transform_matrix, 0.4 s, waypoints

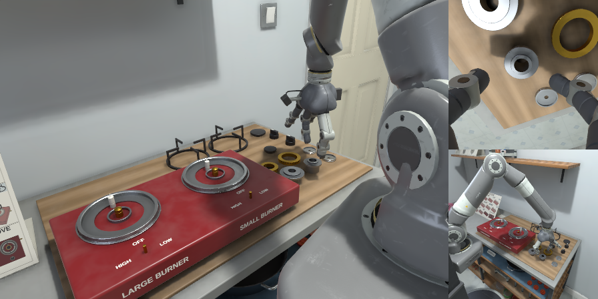R 410 -405 921, 2 -1 -100, 80 -60 2, 68, tips 0 -51 176, 30 125 157, 0 40 178, -30 123 159. Base. Camera 47 322 1289, 64 -64 -43, -73 -68 -6
matrix: 0.602 0.798 0.018 0.410 0.798 -0.602 -0.012 -0.405 0.002 0.022 -1.000 0.921; gripper: 0.068; thumb: 0.000 -0.051 0.176; index: 0.030 0.125 0.157; middle: 0.000 0.040 0.178; ring: -0.030 0.123 0.159
base: 0.000 0.000 0.000

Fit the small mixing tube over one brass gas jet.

matrix: 0.608 0.794 0.020 0.409 0.794 -0.607 -0.017 -0.405 -0.001 0.026 -1.000 0.914; gripper: 0.064; thumb: 0.000 -0.044 0.176; index: 0.030 0.126 0.156; middle: 0.000 0.042 0.178; ring: -0.030 0.126 0.156
